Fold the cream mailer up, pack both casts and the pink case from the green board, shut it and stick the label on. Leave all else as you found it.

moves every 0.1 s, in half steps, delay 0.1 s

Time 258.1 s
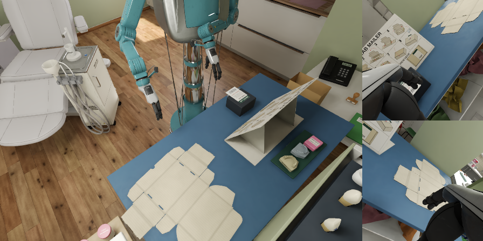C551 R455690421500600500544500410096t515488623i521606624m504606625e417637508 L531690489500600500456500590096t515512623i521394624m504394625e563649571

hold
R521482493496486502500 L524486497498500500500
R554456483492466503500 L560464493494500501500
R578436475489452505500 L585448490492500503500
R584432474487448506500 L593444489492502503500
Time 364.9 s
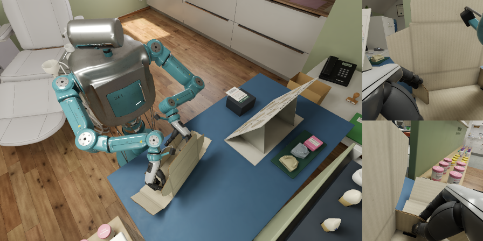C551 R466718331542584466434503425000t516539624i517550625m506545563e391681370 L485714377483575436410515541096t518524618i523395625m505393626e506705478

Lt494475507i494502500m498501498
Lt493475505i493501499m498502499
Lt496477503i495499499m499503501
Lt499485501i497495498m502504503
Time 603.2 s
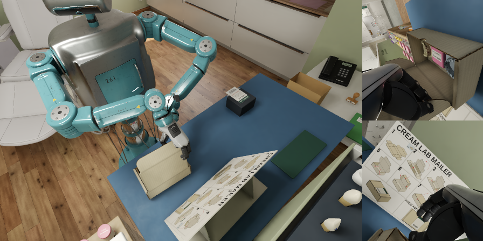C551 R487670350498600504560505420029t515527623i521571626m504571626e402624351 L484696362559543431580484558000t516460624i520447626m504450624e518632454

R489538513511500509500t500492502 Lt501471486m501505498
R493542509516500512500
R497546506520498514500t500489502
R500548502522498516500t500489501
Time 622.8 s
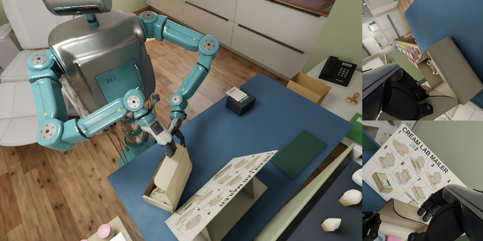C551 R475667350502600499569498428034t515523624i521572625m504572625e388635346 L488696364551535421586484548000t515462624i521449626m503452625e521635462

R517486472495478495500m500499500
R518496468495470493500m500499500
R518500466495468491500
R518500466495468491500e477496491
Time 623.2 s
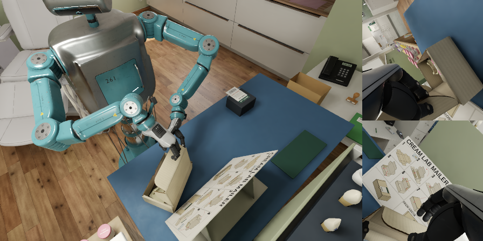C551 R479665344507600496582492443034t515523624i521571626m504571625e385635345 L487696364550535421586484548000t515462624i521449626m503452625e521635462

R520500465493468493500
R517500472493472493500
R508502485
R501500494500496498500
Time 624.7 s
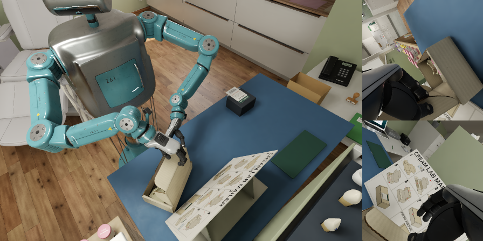C551 R483667338511599495591488461035t515522624i521572626m504572625e384635345 L487696364550535421586484548000t515462624i521449626m503452625e521635462

R500520500500498504500
R492520503
R489520505502500504500
R489524505502500504500t501499500
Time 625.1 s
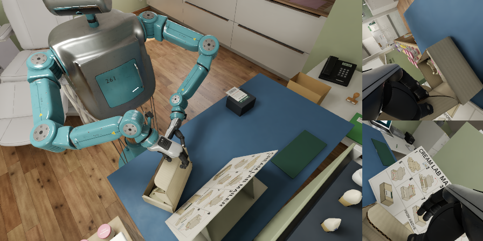C551 R483671338509599496592490462037t515521624i521573626m504573625e384636345 L487696364550535421586484548000t515462624i521449626m503452625e521635462

R491526505503500506500
R494528503503500510500 Lt496474487m502509495
R498528500506500513500
R502528500508500515500t501497501
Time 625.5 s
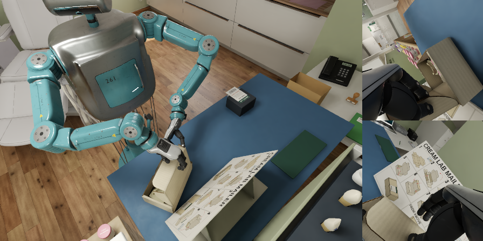C551 R481676339503600498592496462036t514522624i521573626m504573625e385637346 L487696364550535421586484548000t515462624i521450626m502452625e521635462

R502526500506500515500
R502518500503500512500t502497501
R500510500
hold
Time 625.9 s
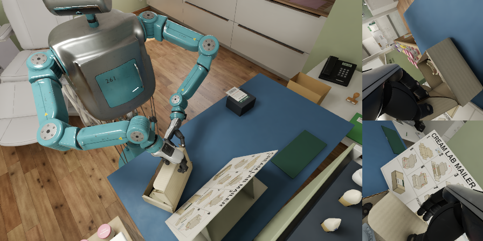C551 R481679339494600502592506462038t515520625i521573626m504573625e389637347 L487696364550535421586484548000t514462623i521450625m502452625e521635462

hold
R496510500500502500500t500501500i500499500
R492514501t500506499i500496499m500499500
R492516501500502502500t501510498i500493499m500497499
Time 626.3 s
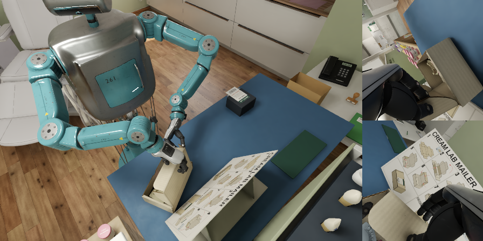C551 R481680339494600503592507461038t515520625i521573626m504573625e389637347 L487696364550535421586484548000t514462623i521450625m502452625e521635462

R496514500t501511498i500493499m500496499
R502512500502500502500t500505499i500496499m500498499 Lt497473488m503510494
R502514500502500504500i500497499m500499500
R502514498
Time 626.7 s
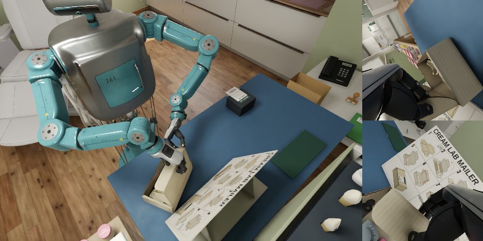C551 R480682339493600504592508461030t515525624i521569625m504570624e389637347 L487696364550535421586484548000t514462624i521450625m503452625e521635462

R502514498500500504500i500498500m500500501 Li497521489m502508496
hold
hold
Lm500506497
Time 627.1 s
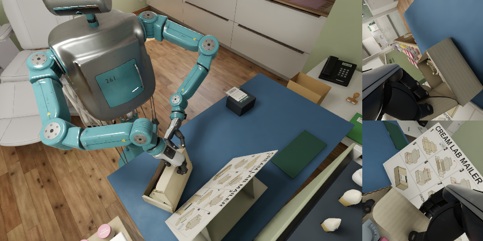C551 R481683339491599504592510461029t515526623i521569625m504571625e390637348 L487696364550535421586484548000t515462624i522450625m505451625e521635462

hold
Lt497479492i498516492m500504498
L500500498t499493498i499506498m500502499
L498500498t500501500i501500500m501500500
L498498496t500502500i501499500m500499500
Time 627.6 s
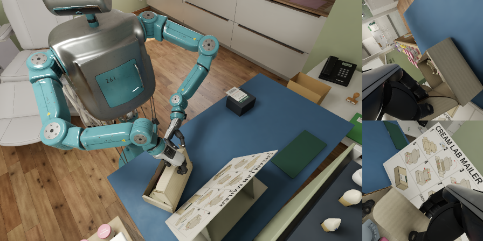C551 R481683339491599504592510461029t515526623i521569625m504571625e390638348 L487696364551535421586484548000t516463624i521448626m505450626e521635461

Lt499502499i501497500m500498499
L498500498t499502499i500497500m500497499
L496500500t499505500i500493500m500493500
L486494514t500510500i500488499m500488500
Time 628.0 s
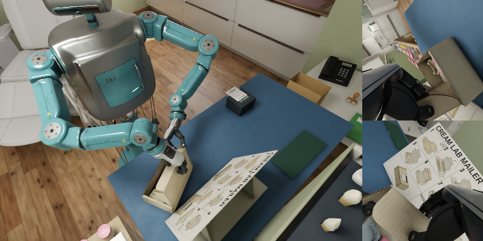C551 R481683339491599504592510461029t515526623i521569625m504571625e390638348 L487696364550535421586484548006t515467624i522445626m506447625e521635461

L475486527t500511501i499486500m499488500
L473480542t500507500m499488500
L480478551t500502500
L495476563
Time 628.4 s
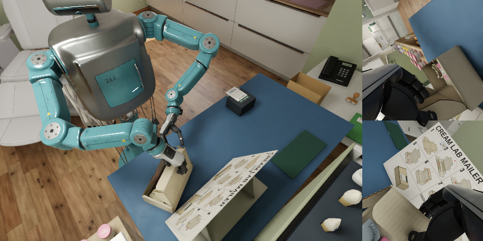C551 R481683339491599504592510461029t515526623i521569625m504571625e390638348 L482692372550535421586484548029t515476624i521431626m505432625e523633464

L512474571e523476562
L523472576e523472576
L527472577e521474588
L530470579e514476597
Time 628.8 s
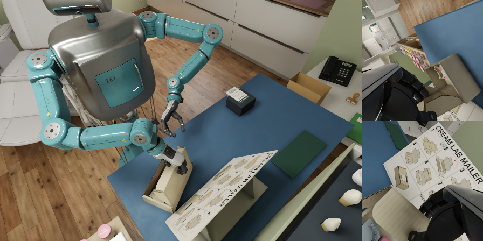C551 R481683339491599504592510461029t515526623i521569625m504571625e390638348 L485686388550535421586484548029t515475624i521431626m505431625e528628480

Rt500502500 L529472573e507476596
L517482544
L506494515
Rt500503500
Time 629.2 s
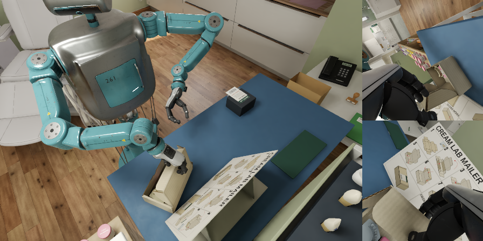C551 R481683339491599504592510461030t515525624i521569625m504570625e390638348 L489682398550535421586484548029t515475624i521431626m505431625e529625493

hold
hold
hold
L508516463
L516530428
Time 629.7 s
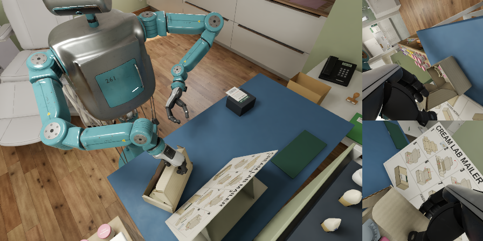C551 R481683339490599504592510461030t516525624i521569625m504570625e390638348 L489682397550535421586484548029t515475624i521431626m505431625e529625491

Rt500505499i500496499m500498499 L519536409
L518534411
Ri500497500 L511530422
Rm500499500 L502526433e485516437
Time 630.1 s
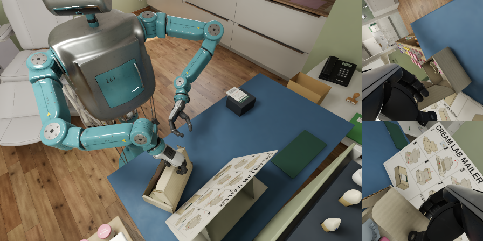C551 R481683339490599504592510461028t516525624i521568625m504569625e390638348 L493689379551535421586484548029t515475624i521431626m505431625e527630476

L490516451e486508447
Rt499504499 L480508466
Rt499503500i499498500 L479504474
Ri499499500 L479502478
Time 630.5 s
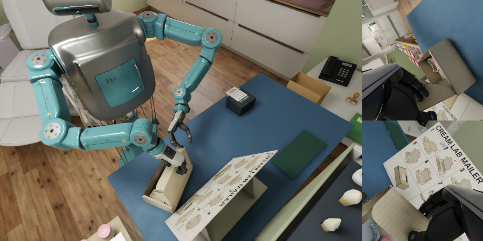C551 R481683339490599504592510461028t516525624i521568625m504569625e390638348 L491692370551535421586484548029t515475624i521431626m505431625e524632467

Rt499502500m500500501 L486502486m499500500
hold
Rt500501500i501500500m500501500
Lm500497501
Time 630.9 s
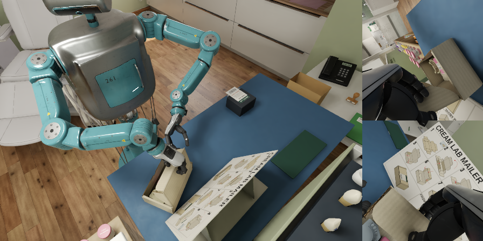C551 R481683339490599504592510461029t515525624i521568625m504569626e390638348 L488693367550535421586484548028t515475624i521431626m504433625e523632464

R498504500500500498500t501500500i500501500
R488508503495500489500 L494506503
R477512507491500479500 L487512506m499496501
R469516512489500475500 L483516506
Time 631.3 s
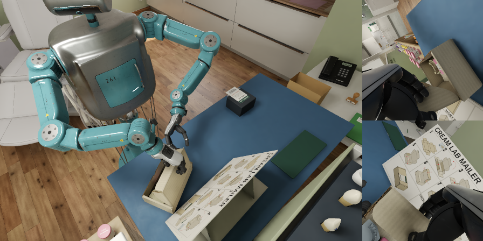C551 R479684340498600501592502461031t515524624i521569625m504570625e385640346 L487694368550535421586484548029t515475624i521431626m504432625e523633464

R471516511489500473500t500502500i500498500 L483518506
R473520511489500473500t500503500m500499500e433530494 L485520506
R473520511489500473500t500504499i500497499 L485520506
R473524511489500473500t501503499 L487520506m500498501
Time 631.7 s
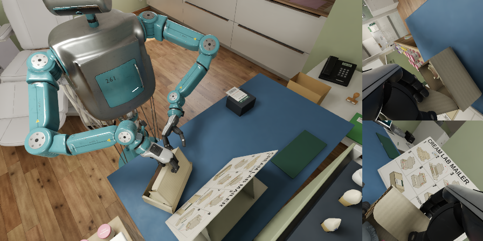C551 R474687342517598492590481462030t515525624i521570626m504570625e371646345 L484698370550535421586484548030t515475624i521431626m504431625e522637464

R475524511489500473500t501502500 L488520503
R475526511489500473500 L490522503
R477528511489500473500t501505499i500495499m500498499 L490524503m500499500e491514493
R477530511489500473500 L492524503
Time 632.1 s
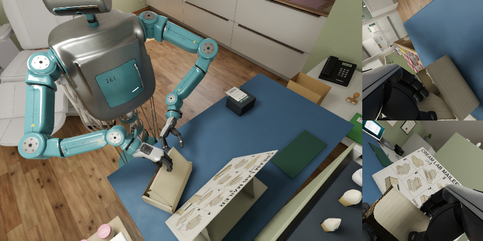C551 R469691344535592484585461464030t515525624i521570625m504570625e359655348 L481702371550535421586484548030t515475624i521431626m504430626e520641463

R481528508489500475500 L492522503
R489520505494500483500 L496514500m500499500
R496510502
Rm500498500 Lm500499500
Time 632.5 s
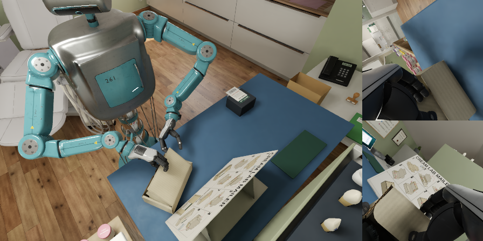C551 R467694345546586480579450466029t515526624i521570625m504570625e353662353 L480705371550535421586484548030t515475624i521431626m504431625e519643463

Lm500499500
R500504500 Lm500499500
R494514503495500491500 L498504502m500500501
R489522505492500481500 L497506506
R487528508491500477500 L500502518
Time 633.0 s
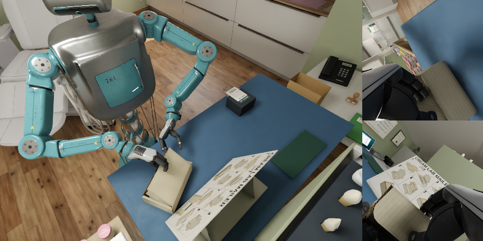C551 R466695345550584478577445467029t515525624i521569625m504570625e350666357 L480706372550535421586484548030t515475624i521431626m504430626e519643463

R489528507489500475500 L506494530m500501499
R489528507489500475500 L512484547
R491528505489500475500 L517472560
R493528505489500475500 L520464566
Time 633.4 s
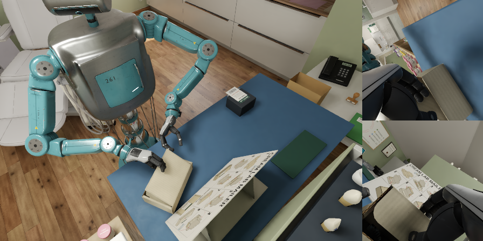C551 R464699346564572473566431472029t515525624i521569625m504570625e344678371 L481704379550535421586484548029t515475624i521431626m504432625e523641472

R491530505489500477500 L518462564e523468562
R490524503 L511476541e515476539
R494514501 L506490513
hold
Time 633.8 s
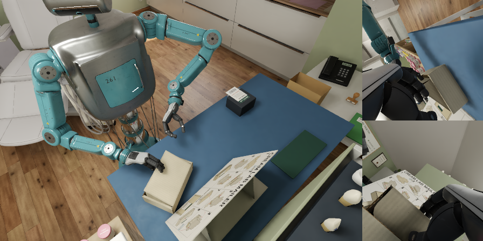C551 R463704347572562469557422476029t515525624i521569625m504570625e346687388 L484697390550535421586484548029t515475624i521431626m504432625e526636480

hold
Rm500498499
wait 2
L500502500
hold
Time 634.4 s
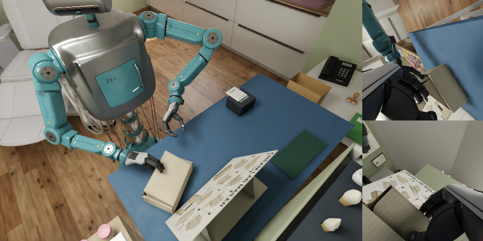C551 R462704347572562469557422476029t516525624i521569625m504570625e346687389 L484697390551535421586484548029t515475624i521431626m504432625e526636480

hold
hold
R504492500505500511500t500502500i500498500m500499500
R500490500513500525500t499500500i500499500m500500501
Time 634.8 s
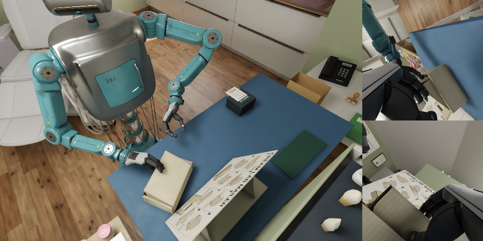C551 R463703347570564470559423475030t515525624i521570625m504570625e345685383 L484697390550535421586484548029t515475624i521431626m504432625e526637480

R492496497516500534500t500499500i500501500m500501500
R490500499516500536500t500499500i500501500m500502500
R492498501517500538500t500499500i500501500m500502499
R492496503516500536500t500499499i500501499m500502499
